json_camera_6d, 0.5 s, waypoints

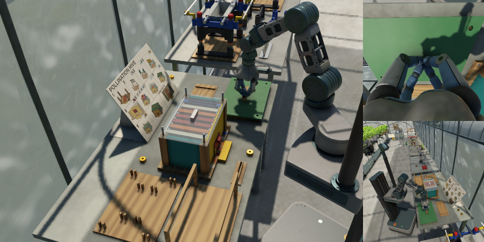R 311 -138 1746, 5 77 64, -90 31 -30, 6, tips 0 -12 157, 11 0 157, 0 13 154, -11 0 154. Base. Camera 1061, -7 -78 -62
{"arm": {"position": [0.311, -0.138, 1.746], "rotation": [0.430, 0.560, -0.709, -0.901, 0.309, -0.303], "gripper": 0.006, "thumb": [0.000, -0.012, 0.157], "index": [0.011, 0.000, 0.157], "middle": [0.000, 0.013, 0.154], "ring": [-0.011, 0.000, 0.154]}, "base": [0.000, 0.000, 0.000]}

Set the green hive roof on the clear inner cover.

{"arm": {"position": [0.312, -0.167, 1.719], "rotation": [0.439, 0.539, -0.719, -0.896, 0.326, -0.302], "gripper": 0.040, "thumb": [0.000, -0.030, 0.158], "index": [0.030, 0.000, 0.158], "middle": [0.000, 0.030, 0.157], "ring": [-0.030, 0.000, 0.158]}, "base": [0.000, 0.000, 0.001]}
